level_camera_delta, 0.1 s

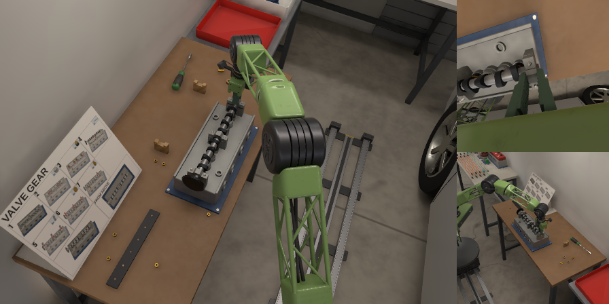R 142 1062 992, 0 100 0, 37 0 93, 17. Base. Camera 1205, 9 81 58, 99 -11 0

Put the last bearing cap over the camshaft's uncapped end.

R500504500500500500491 B500500500
